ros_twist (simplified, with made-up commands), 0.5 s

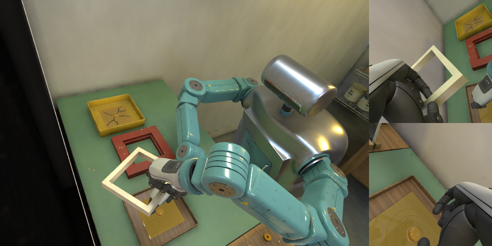R 605 107 49, 0 0 -100, 93 36 0, 29, tips 16 16 107, 16 77 108, 6 43 74. L 642 183 303, 0 0 -100, -64 77 0, 0, tips 18 -35 106, 18 -58 109, 6 -35 74. Base. Camera 764 431 782, -35 -64 -68, -93 34 16

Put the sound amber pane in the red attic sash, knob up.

right_twist: {linear: {x: 0.002, y: 0.000, z: -0.040}, angular: {x: 0.01, y: -0.02, z: 0.00}}
right_gripper: {position: 0.021}
right_thumb: {thumb_x: 0.003, thumb_y: 0.014, thumb_z: -0.003}
right_index: {index_x: 0.000, index_y: -0.011, index_z: 0.000}
right_middle: {middle_x: 0.000, middle_y: 0.000, middle_z: 0.000}
left_twist: {linear: {x: 0.000, y: 0.000, z: 0.000}, angular: {x: 0.00, y: 0.00, z: 0.00}}
left_gripper: {position: 0.000}
left_thumb: {thumb_x: 0.000, thumb_y: 0.000, thumb_z: 0.000}
left_index: {index_x: 0.000, index_y: 0.000, index_z: 0.000}
left_middle: {middle_x: 0.000, middle_y: 0.000, middle_z: 0.000}
cmd_vel: {linear: {x: 0.000, y: 0.000}, angular: {z: 0.000}}
